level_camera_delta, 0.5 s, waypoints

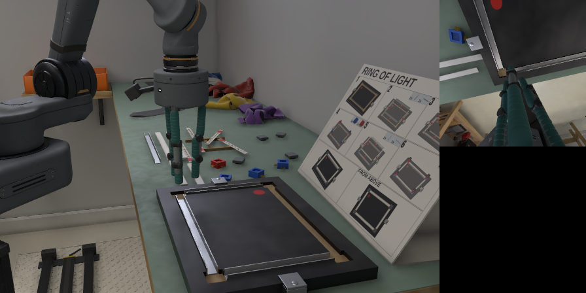R -71 300 789, 0 100 1, 71 1 -70, 33. Base. Camera 381, 0 30 95, 100 0 0

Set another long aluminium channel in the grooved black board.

R450500684501500501500 B500500500
